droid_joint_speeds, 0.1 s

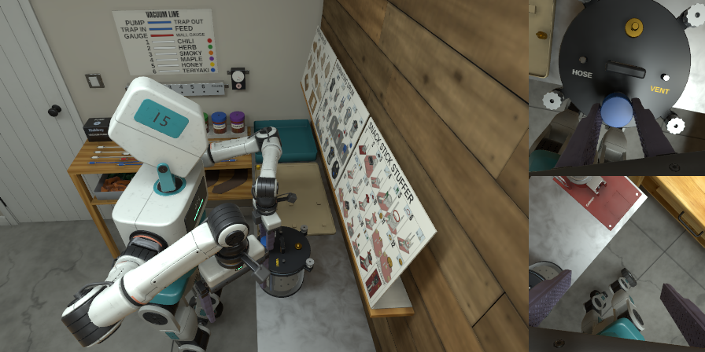R joints 162 50 -126 88 -49 115 -101, 359 -338 1294, 0 0 -100, -72 -70 0, 128. L joints 105 14 -85 99 -74 96 -62, 379 -2 1077, 0 0 -100, 52 -85 0, 43. Torso joints 394. Base. Camera 481 -702 1997, -11 75 -66, 99 15 -1

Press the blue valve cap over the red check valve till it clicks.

[0.00, 0.00, 0.00, 0.00, 0.00, 0.00, 0.00, 0.00, -0.04, 0.01, -0.03, 0.04, -0.04, -0.04, 0.02, 0.75, 0.000, 0.000, 0.000, 0.00]
